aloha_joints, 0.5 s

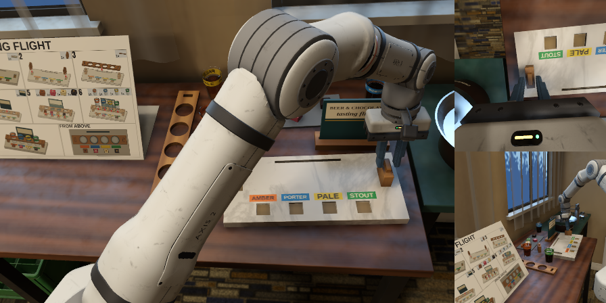R joints 21 48 80 -8 59 -42, 624 -240 76, -15 -7 -99, -44 90 0, 23. Torso joints 463. Base. Camera 31 -256 789, 52 37 -77, 47 -88 -10
[0.358, 0.835, 1.397, -0.142, 1.031, -0.734, 0.21, 0.463, 0.000, 0.000, 0.000]

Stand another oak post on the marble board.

[0.252, 0.713, 1.547, -0.050, 0.980, -0.372, 0.37, 0.464, 0.000, 0.000, 0.000]
